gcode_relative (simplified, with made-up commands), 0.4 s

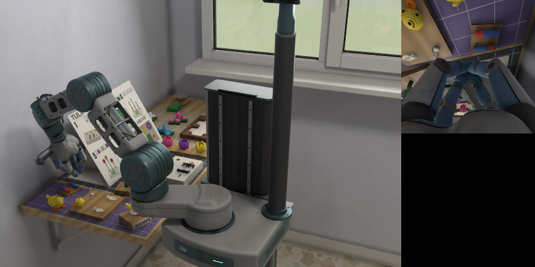R -20 -580 98, -34 0 -94, -76 -59 27, 5, tips 0 -12 159, 11 0 159, 0 12 159, -11 0 159. Base. Camera 1115 592 967, -78 -45 -42, -49 87 -2

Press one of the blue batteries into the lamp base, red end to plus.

G91 G1 X-2.9 Y-23.7 Z8.5 A-0.8 B-8.4 C1.4 S20.7
M100 (thumb) 0.0 -11.9 -0.6
M100 (index) 11.9 0.0 -0.2
M100 (middle) 0.0 13.3 -0.4
M100 (ring) -14.3 0.0 -0.6
